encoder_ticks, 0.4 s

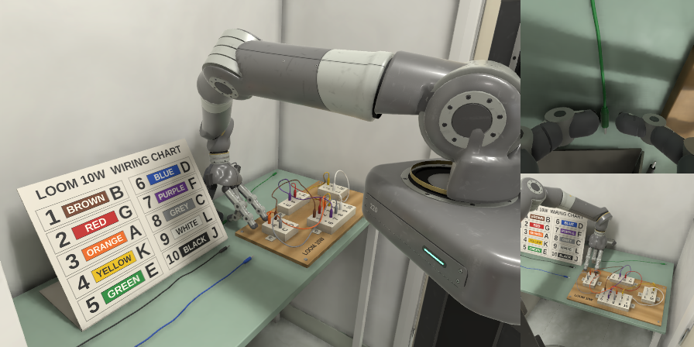R joints 46 81 -46 66 -101 -80 -27, 287 -576 12, -2 22 -98, -69 71 17, 16, tips 0 -21 158, 30 122 158, 0 19 161, -30 118 162. Torso joints 849. Base. Camera 464 377 562, -27 -88 -38, -96 29 1
2574,2971,1528,2794,896,1135,1736,16,0,-21,158,30,122,158,0,19,161,-30,118,162,849,0,0,2048

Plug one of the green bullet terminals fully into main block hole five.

2573,2936,1518,2813,890,1112,1738,16,0,-21,158,30,124,157,0,19,160,-30,124,158,849,0,0,2048
